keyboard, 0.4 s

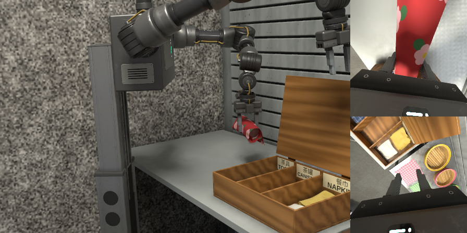R 486 140 1218, 14 99 2, 98 -14 15, 40. L 290 432 1708, -1 100 0, 100 1 6, 57. Base. Camera 639, -1 21 98, 100 6 0

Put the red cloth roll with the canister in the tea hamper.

L> x5 B 0 0 -2.5
